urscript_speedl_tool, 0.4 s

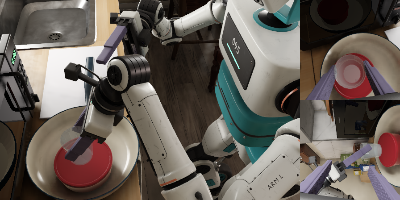R -93 508 541, -38 12 -92, 21 98 4, 90. L -167 590 402, -51 86 2, 4 0 100, 66. Camera 1641, 1 74 67, 100 -1 0

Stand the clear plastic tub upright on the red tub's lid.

speedl(in_tool([0.000, 0.000, 0.000, 0.00, 0.00, 0.00]), a=5) # right
rq_move(76) # right
speedl(in_tool([-0.009, 0.002, 0.017, 0.00, 0.00, 0.00]), a=5) # left
rq_move(135) # left
